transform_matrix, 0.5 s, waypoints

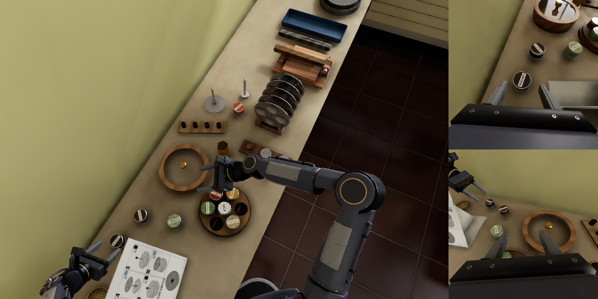R 580 -137 168, 43 71 -56, 85 -52 0, 69. L 553 267 84, 44 -49 -75, -74 -67 1, 67. Base. Camera 205 -86 1138, 40 -16 -90, -49 -87 -6
right matrix: 0.293 0.852 0.433 0.580 0.475 -0.523 0.708 -0.137 0.830 -0.002 -0.558 0.168; gripper: 0.069
left matrix: 0.506 -0.742 0.440 0.553 -0.553 -0.671 -0.494 0.267 0.662 0.007 -0.750 0.084; gripper: 0.067
base: 0.000 0.000 0.000

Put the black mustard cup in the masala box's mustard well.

right matrix: 0.313 0.821 0.478 0.574 0.443 -0.571 0.691 -0.195 0.840 -0.004 -0.542 0.160
left matrix: 0.508 -0.740 0.440 0.556 -0.553 -0.672 -0.492 0.266 0.660 0.006 -0.751 0.074; gripper: 0.064
